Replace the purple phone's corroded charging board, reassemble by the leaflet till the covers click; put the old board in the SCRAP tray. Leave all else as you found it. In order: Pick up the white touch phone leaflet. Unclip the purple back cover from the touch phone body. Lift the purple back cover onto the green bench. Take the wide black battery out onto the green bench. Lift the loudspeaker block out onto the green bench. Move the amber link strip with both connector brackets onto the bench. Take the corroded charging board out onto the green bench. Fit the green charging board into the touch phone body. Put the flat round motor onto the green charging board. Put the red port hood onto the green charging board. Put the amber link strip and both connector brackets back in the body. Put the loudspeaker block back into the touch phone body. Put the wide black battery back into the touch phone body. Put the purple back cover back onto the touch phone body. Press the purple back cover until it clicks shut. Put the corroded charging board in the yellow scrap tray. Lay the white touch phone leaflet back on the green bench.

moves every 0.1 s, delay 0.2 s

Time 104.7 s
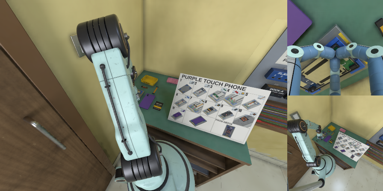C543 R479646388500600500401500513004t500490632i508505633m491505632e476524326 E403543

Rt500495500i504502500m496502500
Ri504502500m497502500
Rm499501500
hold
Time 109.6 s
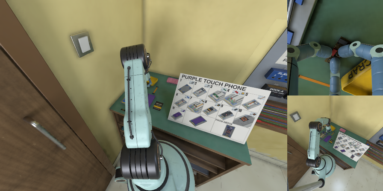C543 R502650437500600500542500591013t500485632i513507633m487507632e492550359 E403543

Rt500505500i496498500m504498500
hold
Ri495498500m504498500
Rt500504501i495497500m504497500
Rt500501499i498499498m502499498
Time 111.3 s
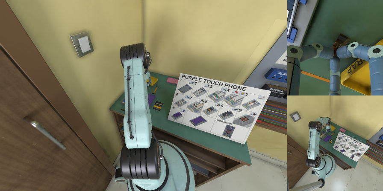C543 R502646436500600500542500591007t500489632i510506633m490506633e492548357 E403543

R486491478
R481494470
R477497464
R475499460
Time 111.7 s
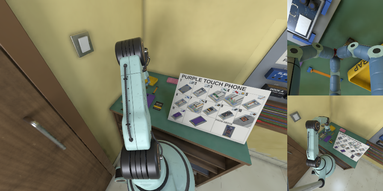C543 R496642428500600500542500591007t500489632i510506633m490506633e488540350 E403543

R473500457
R473500457
R473500457
R476500461
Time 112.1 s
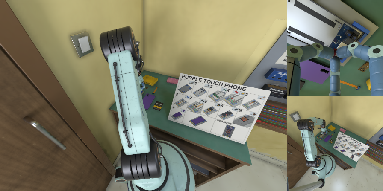C543 R485642410500600501542499591007t500489632i510506633m490506633e481530338 E403543

R479500465
R482501472
R486503478
R491505486
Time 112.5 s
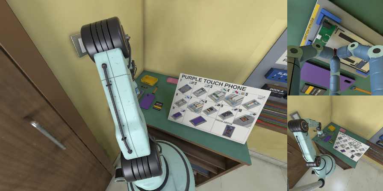C543 R476642394500600501542499591007t500489632i510506633m490506633e476524327 E403543

R496506493
R498504498
hold
hold
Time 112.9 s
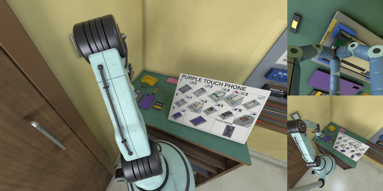C543 R473644390500600500542500591007t500489632i510506633m490506633e475524325 E403543

hold
R500503500
R500506500
R500506500
R500504500
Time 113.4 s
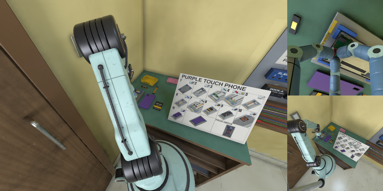C543 R473645390500600500542500591007t500489632i510506633m490506633e474524326 E403543

R500502500
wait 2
Ri499499499m501499499
Rt500501500
Rt500499500i501501500m499501500
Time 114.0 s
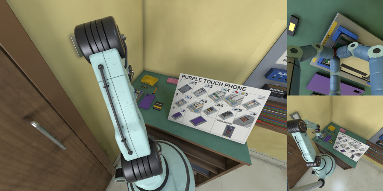C543 R473646390500600500542500591007t500489632i510506633m490506633e474525327 E403543

Rt500497500i503502500m497502500
hold
Rt500497500i502501500
hold
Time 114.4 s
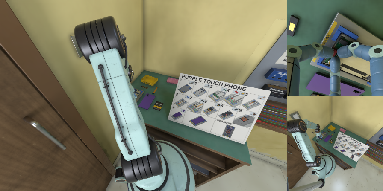C543 R473646390500600500542500591012t500487632i512507633m488507633e474525327 E403543

hold
hold
hold
R500499500
R500495500
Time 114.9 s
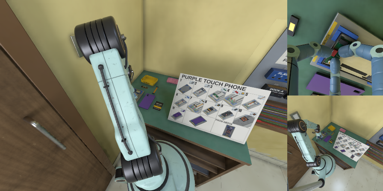C543 R473646390500600500542500591014t500485632i513508633m487508633e474525327 E403543

R500491500
R500486500
R500484500
R500489500
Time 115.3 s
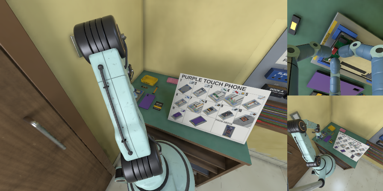C543 R473643390500600500542500591014t500485632i513508633m487508633e475523324 E403543

hold
hold
hold
R505500505500497500500
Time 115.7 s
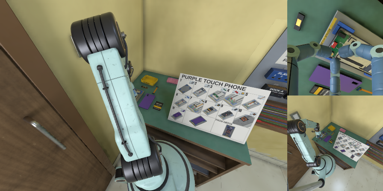C543 R473640390500600500542500591014t500485632i513508633m487508633e475522323 E403543

R512501510500493500500
R519501515500488500500
R525501520500484500500
R531501525500483499500
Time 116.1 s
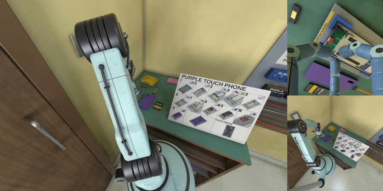C543 R479640395500600500530500596014t500485632i513508633m487508633e477524326 E403543

R536501529500482499500
R540501532500482500500
R541502532500483500500
R542502533501482500500
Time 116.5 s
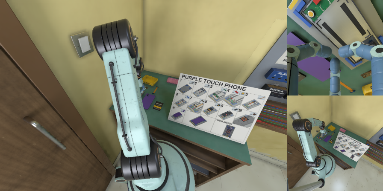C543 R495640408500600499503501600014t500485632i513508633m487508633e484528336 E403543

R541501533501482499500
R541501533501483499500
R541502533501483500500
R538502530500483500500
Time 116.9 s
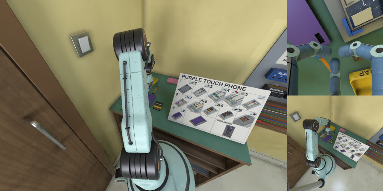C543 R513641423500600500477500597014t500485632i513508633m487508633e494536347 E403543

R534502527500483499500
R527502522501482499500
R522502518501483500500
R514504511501488500500
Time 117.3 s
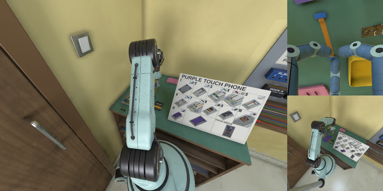C543 R526642433500600499455501589014t500485632i513508633m487508633e504546356 E403543

R507506505500493500500
R501504502500496499500
R500501501
hold
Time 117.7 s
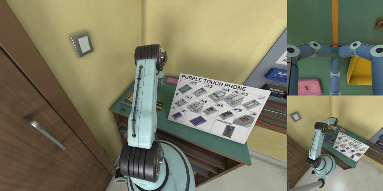C543 R530643436500600499443501582014t500485632i513508633m487508633e507550359 E403543

hold
R500507500
R499514500
R499516500
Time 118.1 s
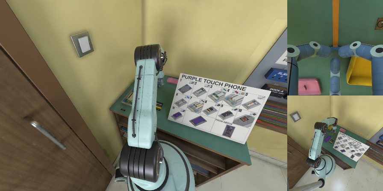C543 R530644436501600500443501582014t500485632i513508633m487508633e506550359 E403543

R500513500
R500507500
hold
hold
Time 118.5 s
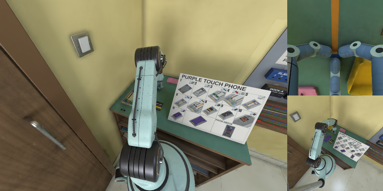C543 R530650436501600499443501582014t500485632i513508633m487508633e506552360 E403543

Rt500505500i496497500m504497500
hold
R500501500t500505500i495497500m504497500
Rt500505500i495497500m505497500
Rt500504500i495498500m505498500
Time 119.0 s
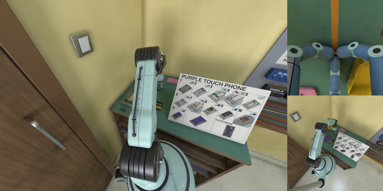C543 R529650436501600499443501582005t500490632i509505633m490505633e506552360 E403543

Ri498499500m502499500
Rt500501498i497499497m502499497
Rm502499497
R500500500500500501500
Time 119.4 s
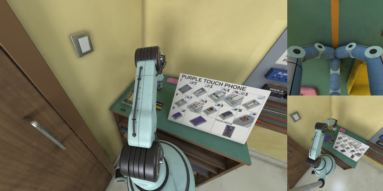C543 R529650436501600500443501582001t500492633i508504634m492505634e506552360 E403543

R500498500498500502500
R500496500496500502500
R500495501
R500495500
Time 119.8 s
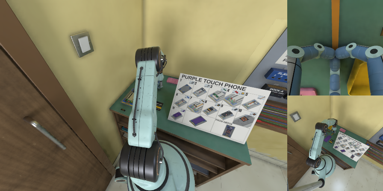C543 R529649436498600496443502582002t500491633i508504633m492504632e507553361 E403543

R500494499
R500495500
hold
R500499500
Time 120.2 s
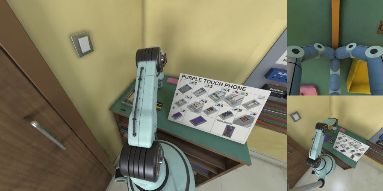C543 R529647436498600496443502582002t500491633i508504633m492504632e508553361 E403543

hold
hold
R500497500
R500493500
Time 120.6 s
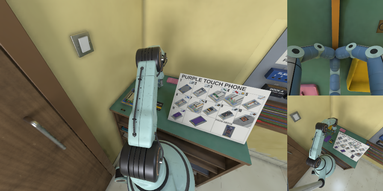C543 R529646436498600496443502582002t500491633i508504633m492504632e507553361 E403543

R498490499
R494489497
R486489493
R478492489
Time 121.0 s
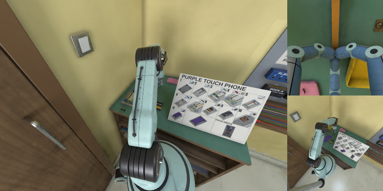C543 R528642435498600496443502582002t500491633i508504633m492504632e507550359 E403543

R471494486
R465497483
R460499480499500500500
R457499479
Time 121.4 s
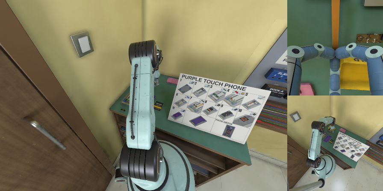C543 R516640429499600496443502582002t500491633i508504633m492504632e499543354 E403543

R457499479i498498498m502499500
R458500479500499500500
R461501481
R466501484
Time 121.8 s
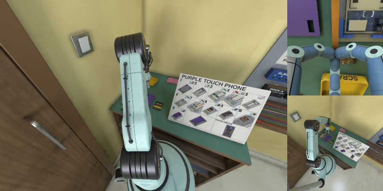C543 R498640420499600496443503582002t500491633i508504633m492504633e488536347 E403543

R472501487
R478501489
R486503493
R493505496
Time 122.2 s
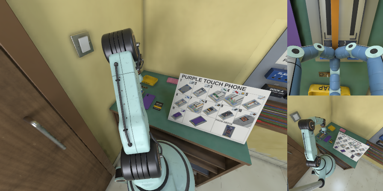C543 R484641414499600496442503582002t500491633i508504633m492504633e482533342 E403543

R497506499
R499505500
R500504500
hold
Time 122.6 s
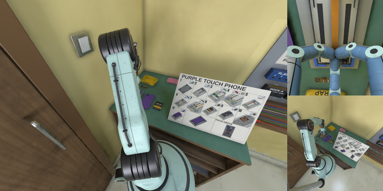C543 R483643413499600496442503582002t500491633i508504633m492504633e481534342 E403543

hold
hold
R500504500
R500508500500501500500
R500507500502501499500
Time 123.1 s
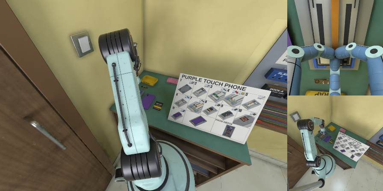C543 R483644413499600496443503582002t500491633i508504633m492504633e481534343 E403543

R500504500504500499500
R500501499503499499500
R500501499
R500501499500499500500
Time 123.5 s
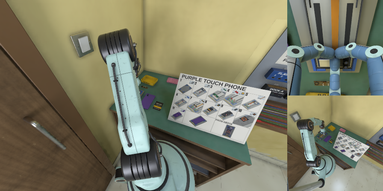C543 R483646413500600500443500582002t500491633i508504633m492504633e480534342 E403543

hold
R499501500500501500500
R498501501500503500500
hold
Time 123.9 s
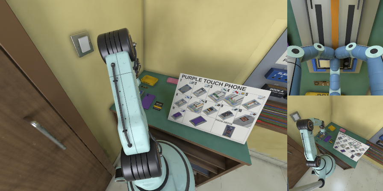C543 R483646413500600500443500582002t500491632i508504633m492504633e480534342 E403543

R500500501
R501500500500499500500
R501500500500497500500
R501500500500498500500
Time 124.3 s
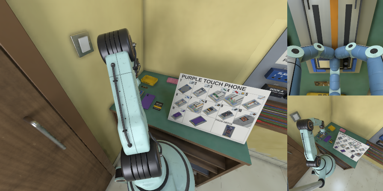C543 R483646413500600500444500583002t500491633i508504633m492504633e480534342 E403543

R500500500500501500500
hold
hold
Ri498499499m501499499
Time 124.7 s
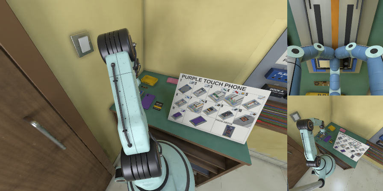C543 R483646413500600500443500582002t500491633i508504633m492504633e480534342 E403543

R500499500t500501500i499500500m500500499
Rt500499500i501501500m499501500
R500499500t500496500i503502500m497502500
R500499500t500494500i505503500m495503500
R500498500
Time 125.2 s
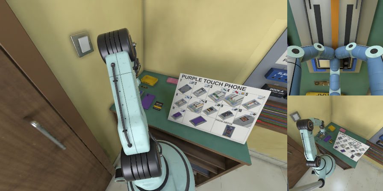C543 R483646413500600500443500582003t500491633i508504633m491505633e480534342 E403543

R500495500500498500500t500498500
R500493500500495500500m499501500
R500493500500487500500
R500494500500478500500
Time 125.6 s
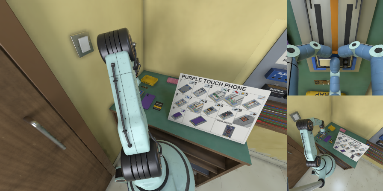C543 R483644413500600500441500581013t500485633i513507633m487507633e480533341 E403543

R500494500500474500500
R500494500500473500500
R500494500500473500500
R500494500500473500500
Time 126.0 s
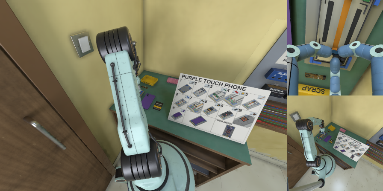C543 R483641413500600500416500553013t500485633i513507633m487507633e480532340 E403543

R500494500500473500500
R500495500500473500500
R500496500500473500500
R500496500500476500500
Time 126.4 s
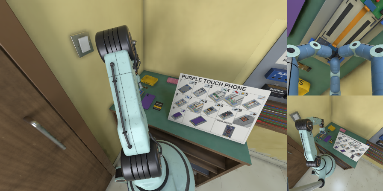C543 R483639413500600500401500515013t500485633i513507633m487507633e480531339 E403543

R500498500500485500500
hold
R500500500
R500500500500500500500
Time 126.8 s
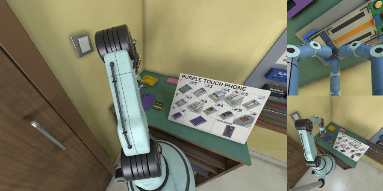C543 R483638413500600500400500492013t500485633i513507633m487507633e480531338 E403543

hold
R499500499t500499500i501501500m499501500
R497500494500498501500
R493501489501495502500
R489502482502492503500t500499500
R486503476502490504500
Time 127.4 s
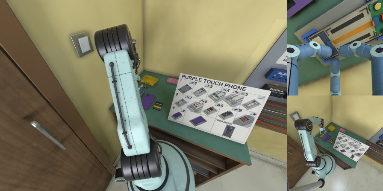C543 R482638411499600500401499489015t500485633i514508633m486508633e480529336 E403543

R482503470503489504500i500500499
R479503465503488504500
R477503461503488504500
R476504459503489505500
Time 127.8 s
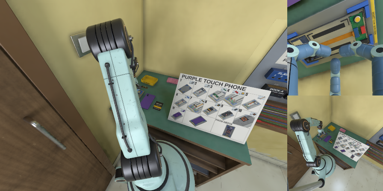C543 R475639400493600504404495474016t500484633i514508633m486508633e477524327 E403543

R478504461503489505500
R480504466503488504500
R484503473504488504500
R487503478504489504500
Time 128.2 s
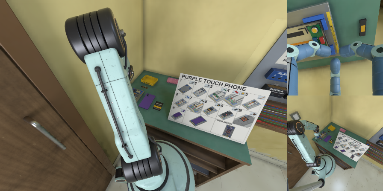C543 R464641382485599508411490455016t500484633i514508632m486508633e475519315 E403543

R492504486502492503500
R496505493501495502500
R499504498
R500502499
